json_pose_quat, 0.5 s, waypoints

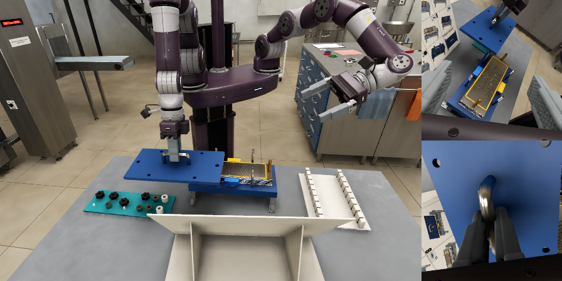R 335 -371 232, 13 -9 -99, -81 57 -16, 14. L 497 4 372, -35 -84 -41, -92 25 29, 94. Base. Camera 929 -528 651, -77 36 -52, 45 89 -4
{"right": {"position": [0.335, -0.371, 0.232], "rotation": [0.036, -0.460, 0.884, -0.072], "gripper": 0.014}, "left": {"position": [0.497, 0.004, 0.372], "rotation": [0.496, 0.569, -0.616, 0.226], "gripper": 0.094}, "base": [0.000, 0.000, 0.000]}

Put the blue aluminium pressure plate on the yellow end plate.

{"right": {"position": [0.339, -0.167, 0.219], "rotation": [0.038, -0.453, 0.888, -0.066], "gripper": 0.000}, "left": {"position": [0.497, 0.006, 0.373]}}
